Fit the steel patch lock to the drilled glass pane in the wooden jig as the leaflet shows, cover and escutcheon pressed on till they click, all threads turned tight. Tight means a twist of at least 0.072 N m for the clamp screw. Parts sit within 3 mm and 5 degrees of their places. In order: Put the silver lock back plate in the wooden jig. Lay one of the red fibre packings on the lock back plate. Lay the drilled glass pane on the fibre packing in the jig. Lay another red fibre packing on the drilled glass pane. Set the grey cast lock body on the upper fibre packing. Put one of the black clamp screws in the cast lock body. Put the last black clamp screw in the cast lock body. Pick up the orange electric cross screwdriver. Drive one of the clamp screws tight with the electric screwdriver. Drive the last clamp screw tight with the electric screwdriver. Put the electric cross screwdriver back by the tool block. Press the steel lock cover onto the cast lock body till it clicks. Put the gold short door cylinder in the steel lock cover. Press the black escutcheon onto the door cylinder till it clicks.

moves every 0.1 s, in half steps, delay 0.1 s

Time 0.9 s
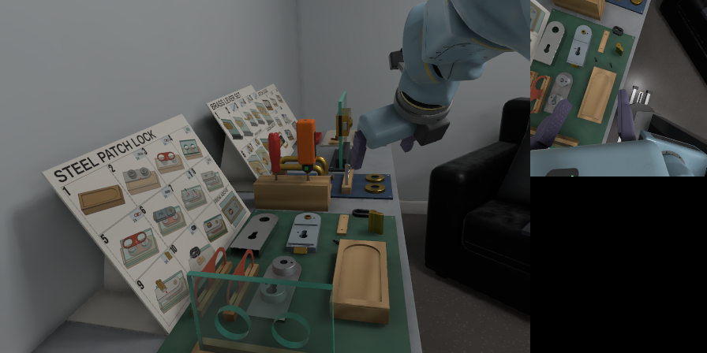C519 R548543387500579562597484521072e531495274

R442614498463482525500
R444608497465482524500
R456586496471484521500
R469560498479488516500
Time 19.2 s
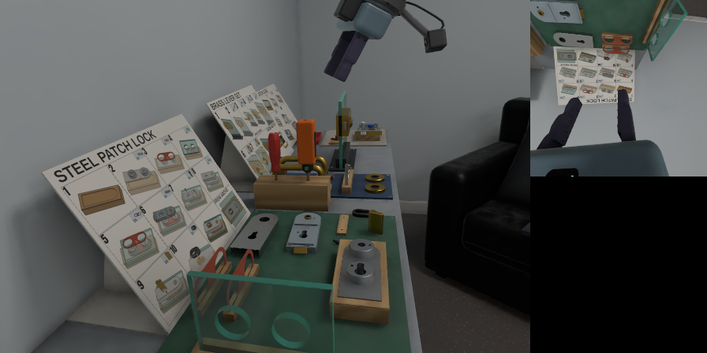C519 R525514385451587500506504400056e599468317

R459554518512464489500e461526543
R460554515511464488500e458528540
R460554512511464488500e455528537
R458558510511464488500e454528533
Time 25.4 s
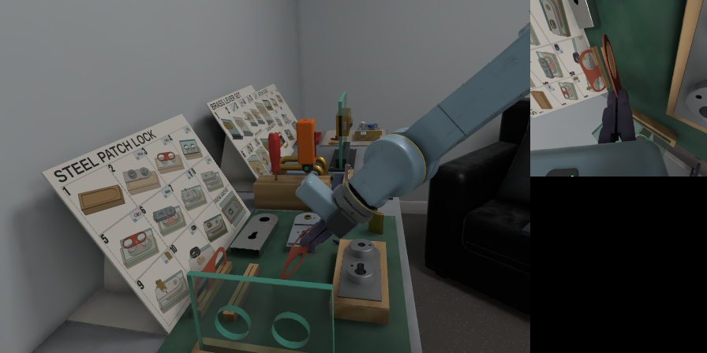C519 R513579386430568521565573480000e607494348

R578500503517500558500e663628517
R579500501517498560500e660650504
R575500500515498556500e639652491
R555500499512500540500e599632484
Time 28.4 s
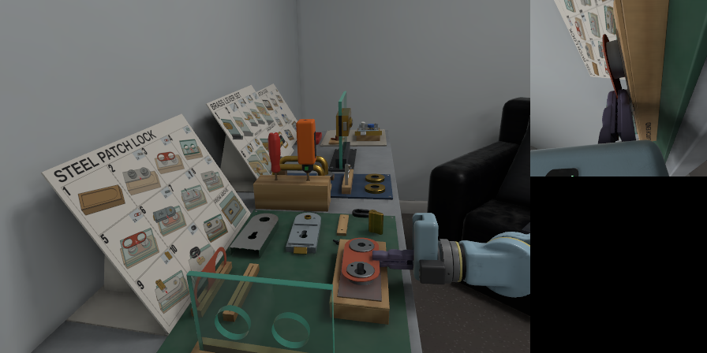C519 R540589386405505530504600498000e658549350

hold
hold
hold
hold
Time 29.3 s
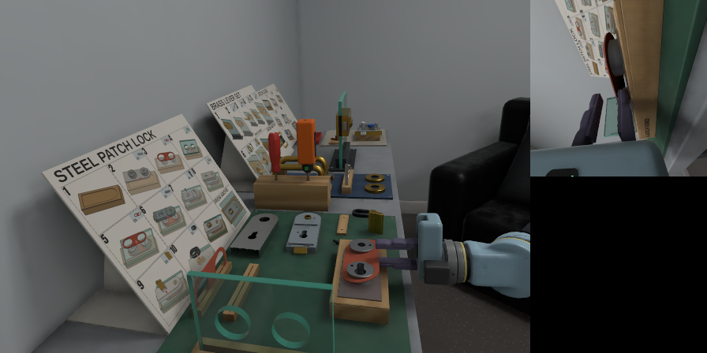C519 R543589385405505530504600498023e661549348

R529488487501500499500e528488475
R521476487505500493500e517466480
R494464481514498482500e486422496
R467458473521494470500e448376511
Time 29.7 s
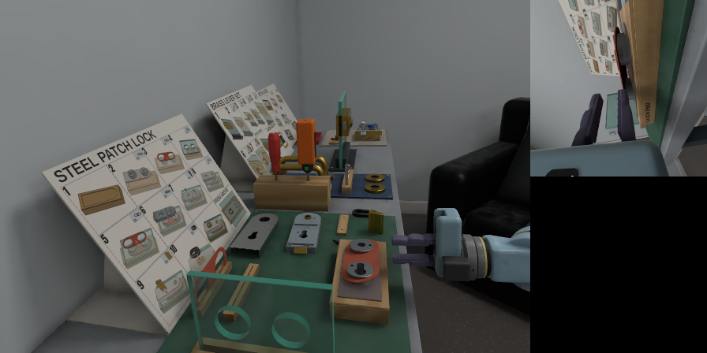C519 R547585383405507530508600501023e665546344

R451464469526492463500e430368515
R449472468529490463500e417374510
R449478468529490463500e399370502
R447478465529488461500e382360488
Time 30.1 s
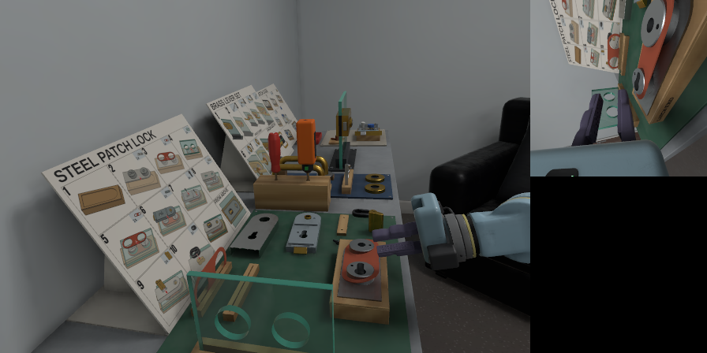C519 R537578376408527527533592522023e651519346

R445476463529484458500e368362470
R443476463529480458500
R434472457532474452500
R428468452535468447500
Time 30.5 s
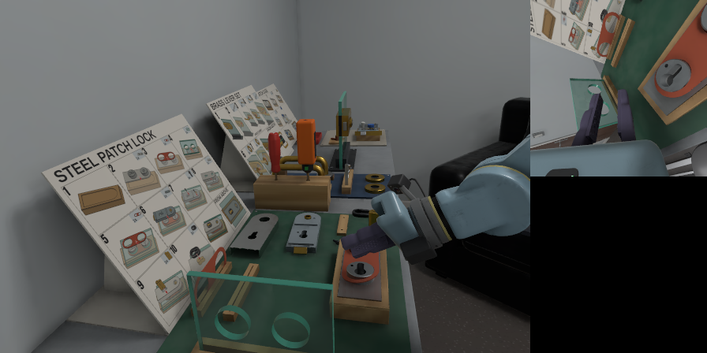C519 R524573368416549524554570547023e624490340

R428466452534464448500
R430466452530462449500
R437468457525462453500
R441470461521462457500e473506508
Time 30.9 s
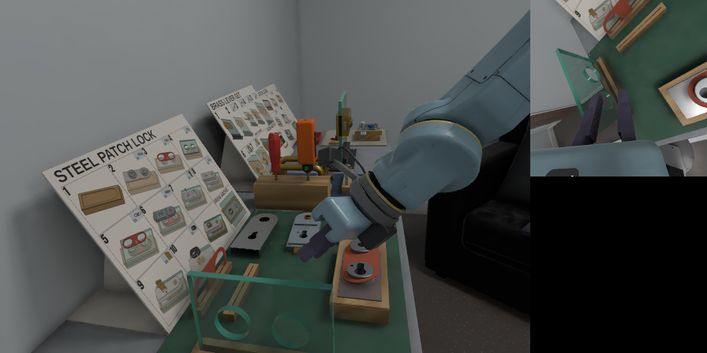C519 R509565357435573518557532576023e600473325

R444472464518462460500e468514521
R448474463513464464500e462514521
R456478469510468469500e461516522
R470484479507478478500e472516523
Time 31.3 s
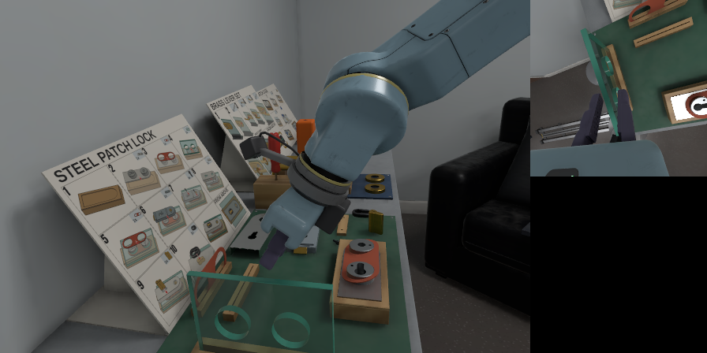C519 R497559349453588513538507592023e592475328

R482490489504488486500e483514518
R492494494502492493500
R496498498
R497500500
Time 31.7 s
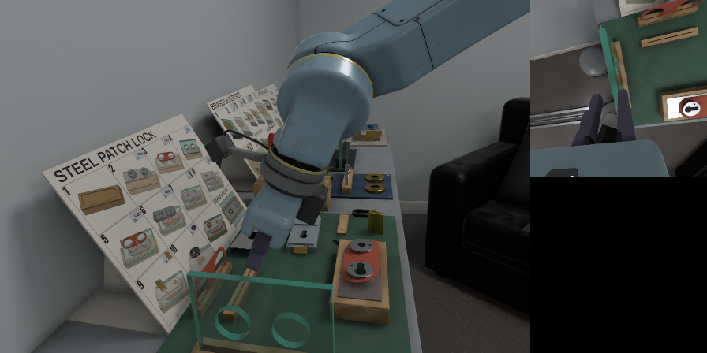C519 R493557347460591511529501596023e588478332

hold
hold
R500510500
R500524500
R499540501
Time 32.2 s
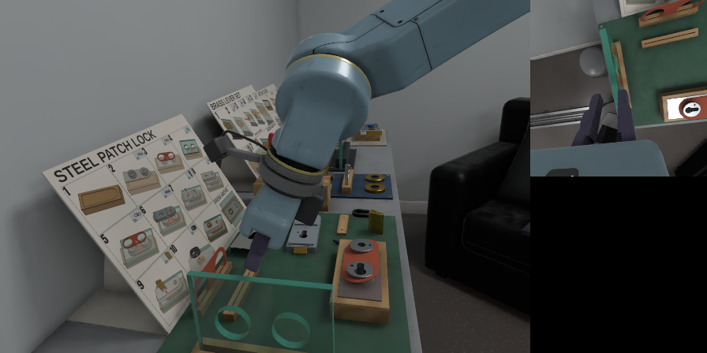C519 R493558347460591511529501596023e587478332

R497546500
R497542500
R499532499499502499500
R499518496
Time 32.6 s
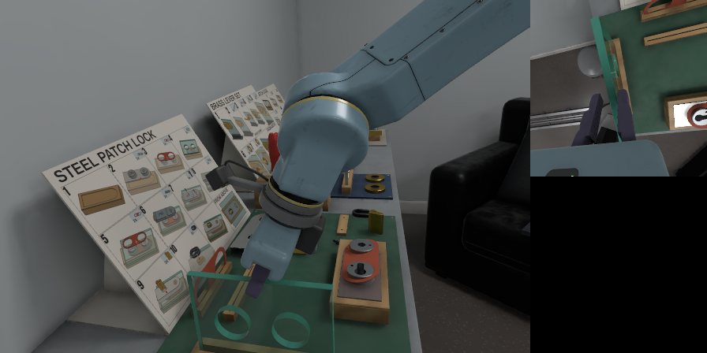C519 R492567347461591511529501596023e584480334

R497508494500500500500
hold
hold
hold
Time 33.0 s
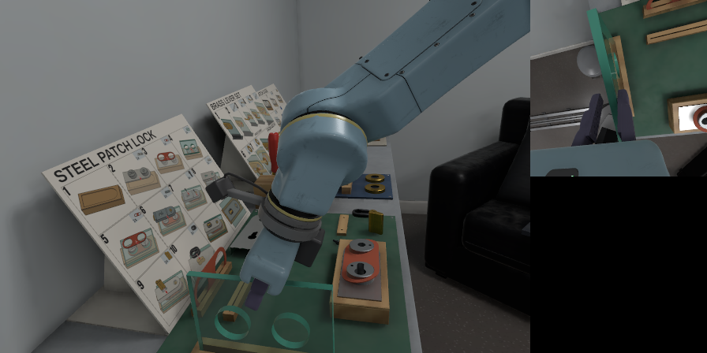C519 R492570346461591511530502595023e582481335

R500500500500500500477
hold
hold
hold
hold
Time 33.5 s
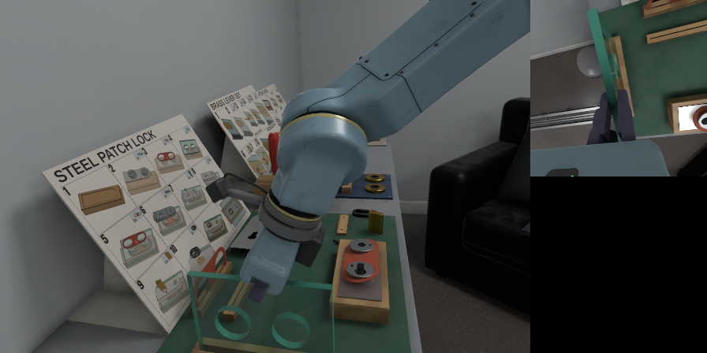C519 R492570346461591511530501595010e582481335

hold
R500496500
R500486500
R500470500
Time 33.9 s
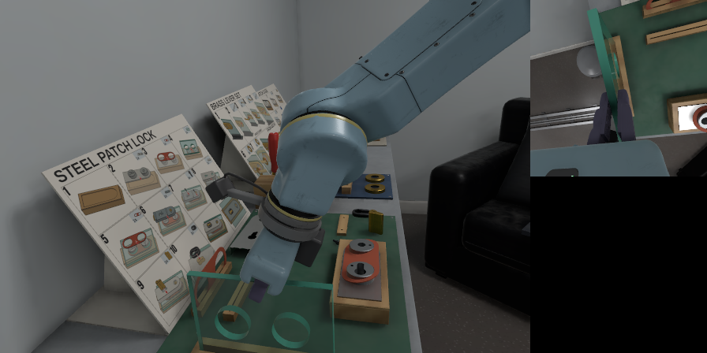C519 R492569346461592511530502595010e582481334

R501456499
R508448503501506504500
R515450511501514510500
R524460518501524516500
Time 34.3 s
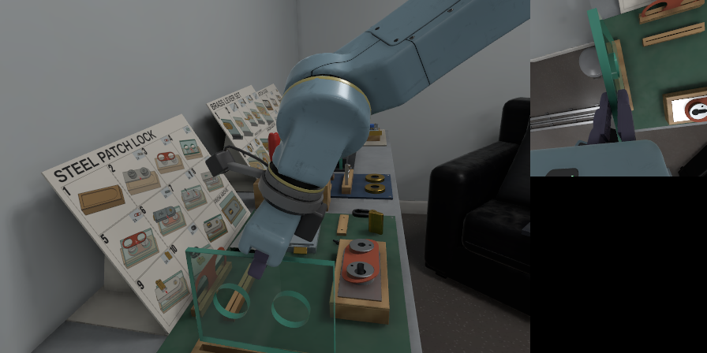C519 R493560347460591512533502594010e585478332

R535470525499534523500
R544478528497538527500
R545480529497540530500
R542486529496538528500
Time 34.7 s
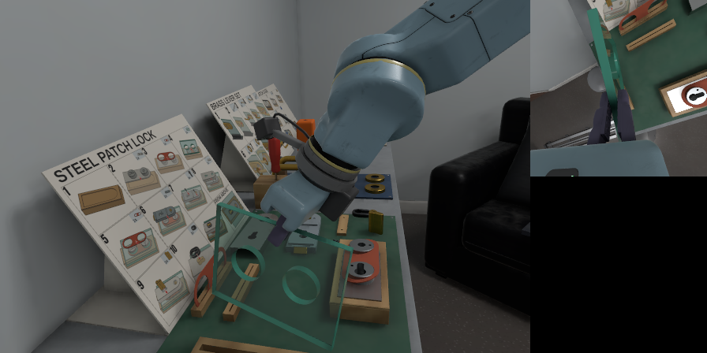C519 R501554352449583523555512583010e594471322

R537494523496532525500
R533500522496526522500
R530504519496524522500
R529504517496522522500
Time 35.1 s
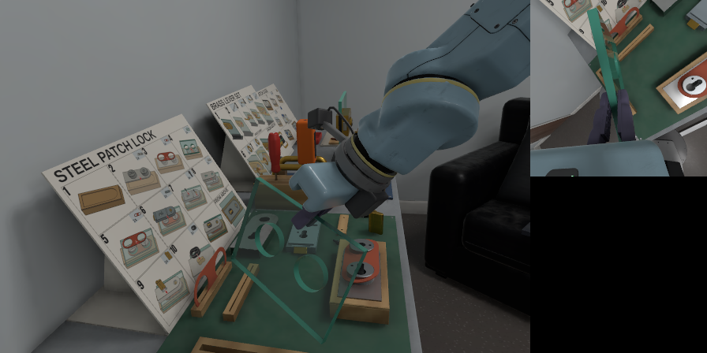C519 R509554358440573533569526567010e593464308

R526504517496520522500
R529508520494520524500
R535512527493526531500
R541514536490530536500
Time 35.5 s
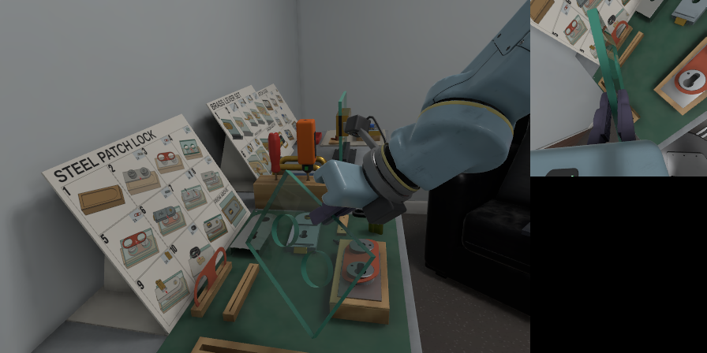C519 R515556362434563541573542554010e587462302

R542516543489528539500e518518553
R538516549489526542500e528526567
R540516553488526543500e533532573
R537516550488522543500
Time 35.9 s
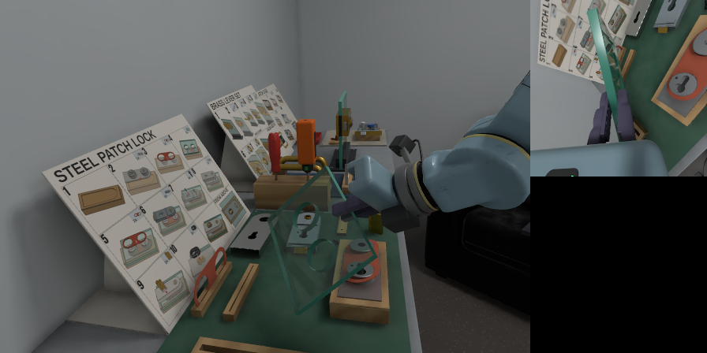C519 R524560372428546552566567533010e590466312

R541518546488520543500
R545526538488518546500
R548536524486516547500
R552546516486514547500
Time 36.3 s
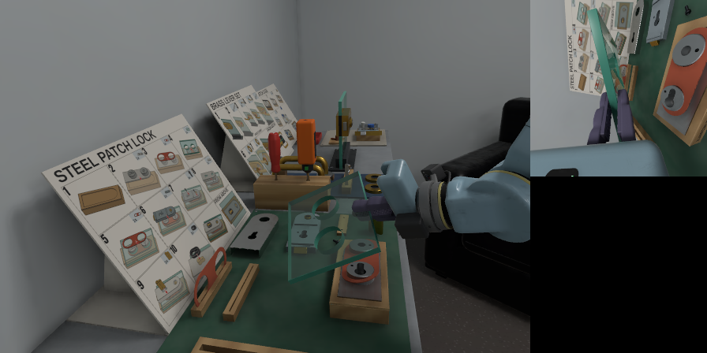C519 R533565382424527559544588516010e600475329

R553550509486512547500e592602587
R549548504486510545500e594612574
R541540501491508538500
R530528500496504528500
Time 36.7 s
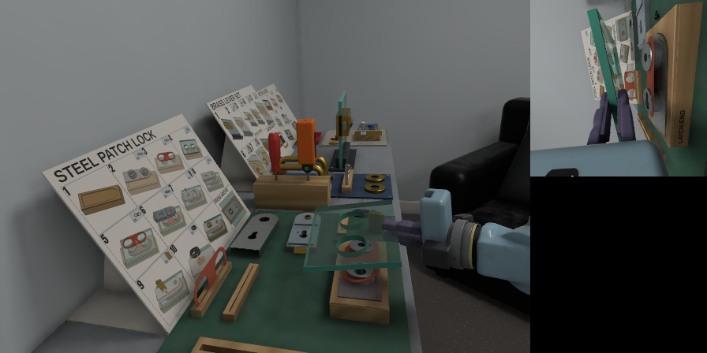C519 R545576384424508565513599503010e618496347

R518518500496502520500
R511510501498502513500
R504504499
R503500500501500504500
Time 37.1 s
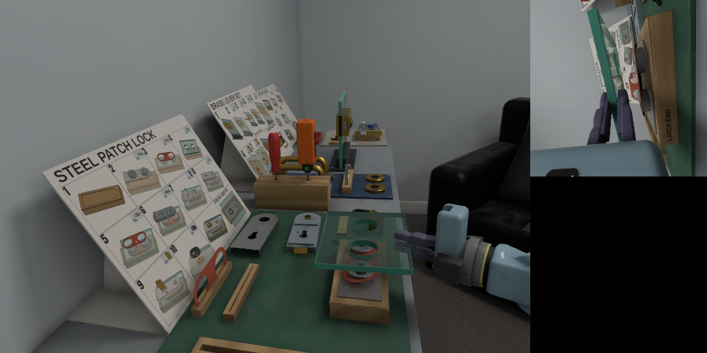C519 R549580383425501566501600500010e627508353

hold
R500498500500500503500
hold
hold
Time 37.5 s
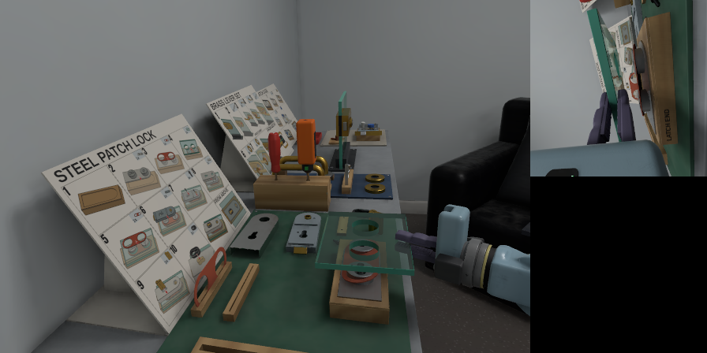C519 R549581383425501566500600499010e628509353

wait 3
R499504501
R499510501
R496518501
R494522503
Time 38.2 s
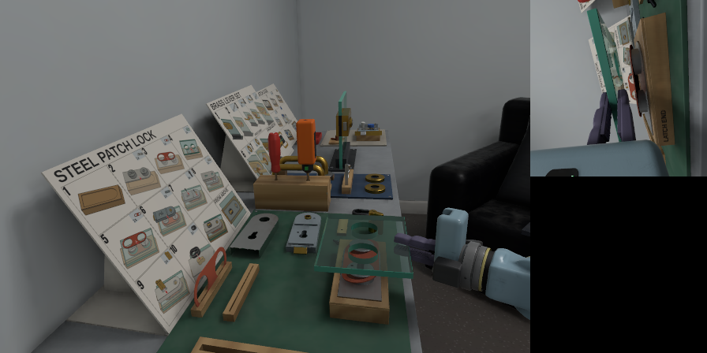C519 R548583384425501566500600499010e627510354

R494520503501500504500
R497514500
R500508500
R500504500
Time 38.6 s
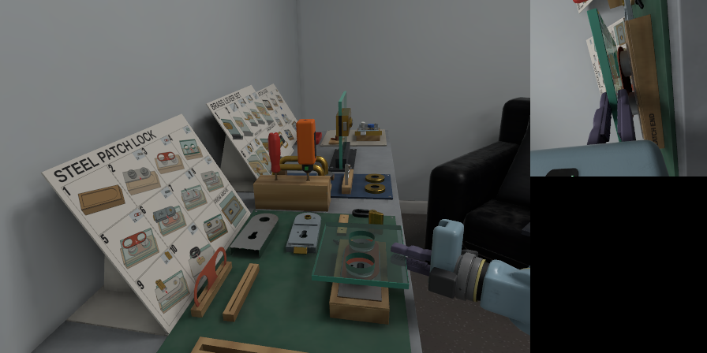C519 R547587384425500566500600499010e627516357

hold
hold
hold
R500500500
R500504500
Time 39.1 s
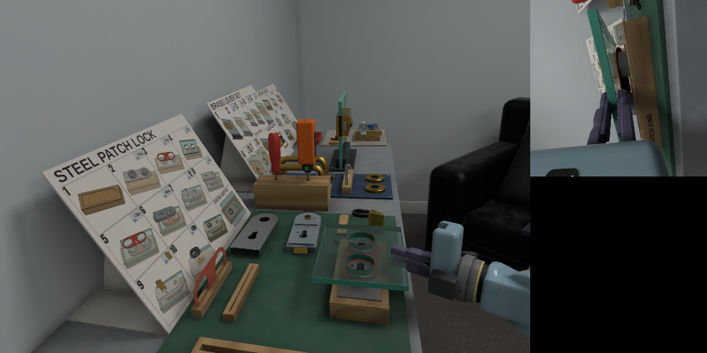C519 R547588384425500566500600499010e627517357

R500508500
R500508500
R500508500
R501506499
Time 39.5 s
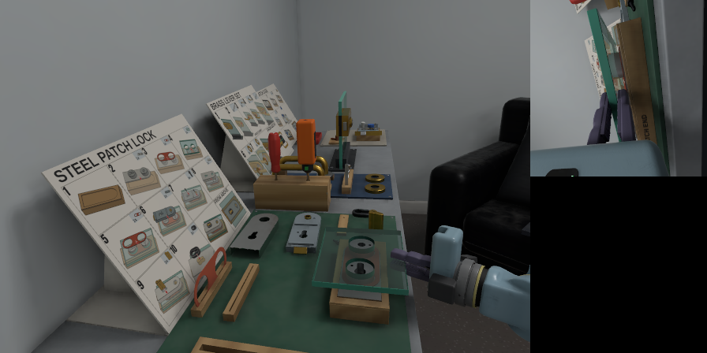C519 R547590384425500566500600499010e627519358

R501506499
R500508500
R500506500
hold
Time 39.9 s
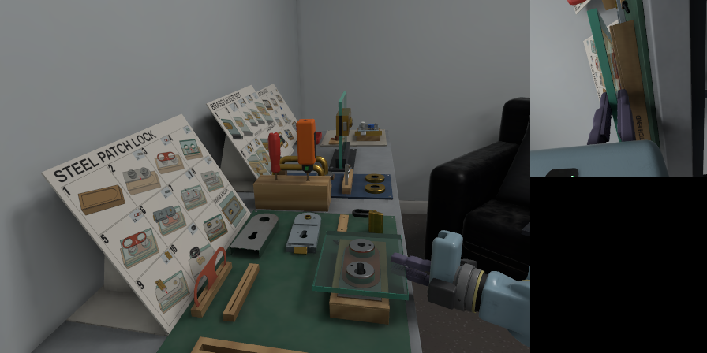C519 R547592384425500566500600500010e627521359

hold
R500500500500500500513
hold
hold
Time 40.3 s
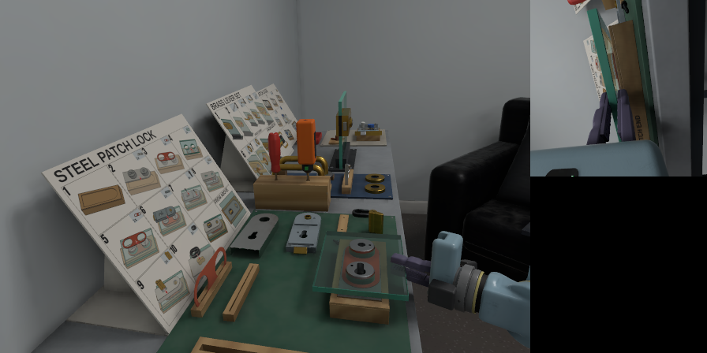C519 R547592384425500566500600500019e627521359

hold
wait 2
R501500499
R504500499
R513502496
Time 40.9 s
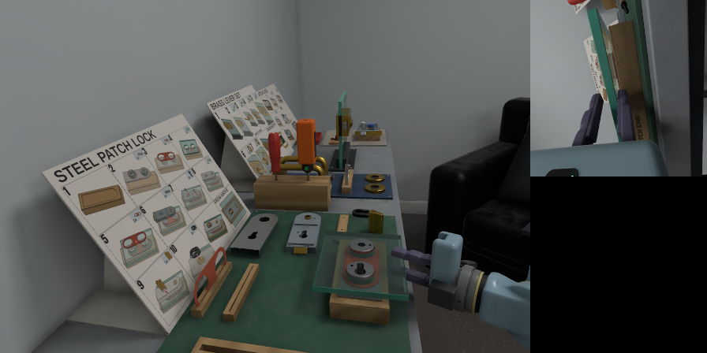C519 R547592384425500566499600500023e627522359

R522502494
R532500490
R537498488
R537490488
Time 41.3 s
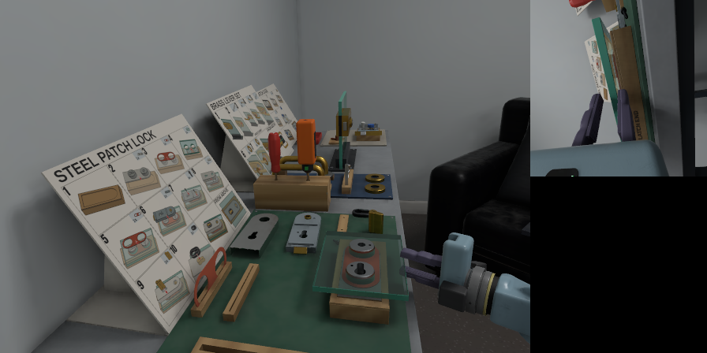C519 R552592382425500566499600500023e630521358

R529480490
R504464496498500491500
R477454502495502483500
R440452505490504471500
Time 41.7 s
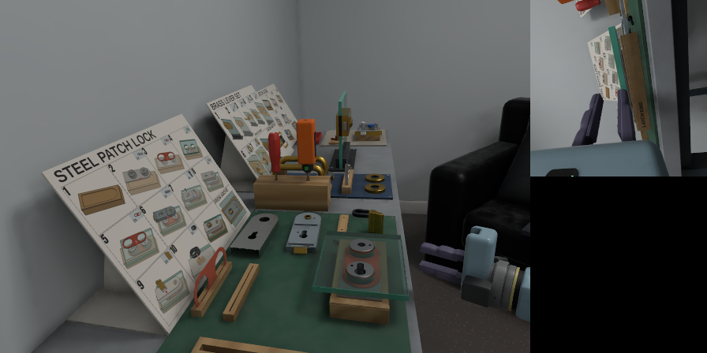C519 R558588381425502566502600499023e633513353

R413460511485504460500
R402468510484504452500e356380436
R403472509483504451500e361396423
R412478509484504455500e379422425
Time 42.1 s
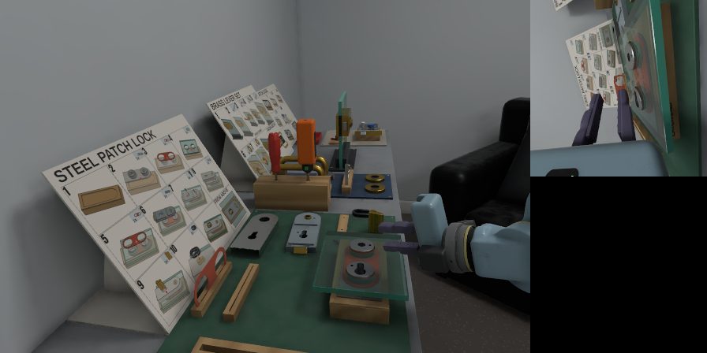C519 R541579383431529566529595489023e608488343

R420484507487502461500
R426488507485500462500
R435490505486500467500e426476453
R449492503489498475500e442488466
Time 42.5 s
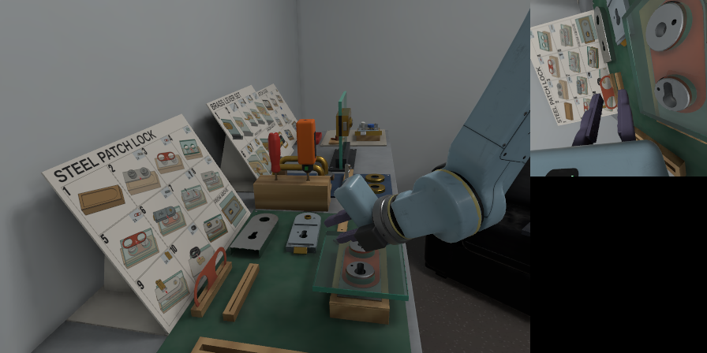C519 R523575385445556562557580479023e585476328

R460496503490498480500e446492470
R462496502491498481500
R460496503492498483500
R463496504492500483500
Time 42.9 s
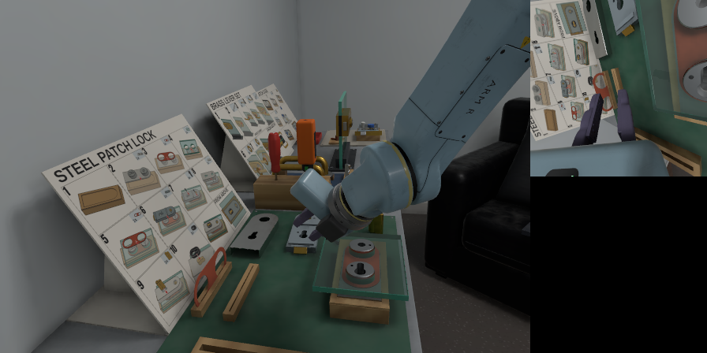C519 R512574385455569556570567474023e572474322

R463498504491500481500
R460498503490498482500
R460498503490496482500
R460498503490498482500
